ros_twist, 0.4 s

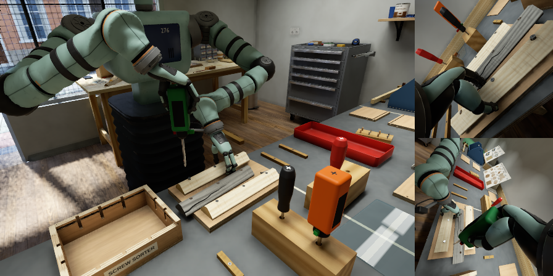R 443 -129 1071, -7 4 -100, 54 84 -1, 36, tips 21 16 104, 17 65 105, 3 64 105. L 415 22 831, 0 3 -100, -100 -2 0, 42, tips 13 -10 105, 18 -65 105, 4 -65 105. Base. Camera 933 -387 1251, -75 51 -43, 58 81 -5

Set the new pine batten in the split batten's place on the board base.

right_twist: {linear: {x: 0.000, y: 0.000, z: 0.000}, angular: {x: 0.00, y: 0.00, z: 0.00}}
right_gripper: {position: 0.020}
right_thumb: {thumb_x: 0.002, thumb_y: 0.001, thumb_z: 0.003}
right_index: {index_x: 0.000, index_y: 0.000, index_z: 0.000}
right_middle: {middle_x: 0.000, middle_y: 0.000, middle_z: 0.000}
left_twist: {linear: {x: -0.002, y: 0.004, z: -0.002}, angular: {x: 0.00, y: 0.00, z: 0.00}}
left_gripper: {position: 0.027}
left_thumb: {thumb_x: 0.000, thumb_y: 0.000, thumb_z: 0.000}
left_index: {index_x: 0.000, index_y: 0.000, index_z: 0.000}
left_middle: {middle_x: 0.000, middle_y: 0.000, middle_z: 0.000}
cmd_vel: {linear: {x: 0.000, y: 0.000}, angular: {z: 0.000}}
